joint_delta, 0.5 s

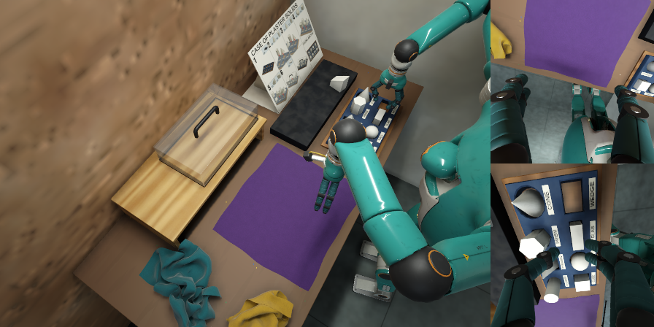R joints 89 102 -90 133 -86 69 64, 311 -346 131, -1 2 -100, -96 27 1, 38, tips 0 -28 146, 12 27 147, -12 27 147. L joints 120 67 -91 105 -64 86 -29, 431 170 297, 0 0 -100, 1 -100 0, 126, tips 0 75 145, 12 -74 147, -12 -74 147. Torso joints 476. Base. Camera 469 633 1121, 21 -47 -86, -93 -36 -4

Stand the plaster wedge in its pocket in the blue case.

R496478512422524513632518t500491500i500510500m500509500 B500500500
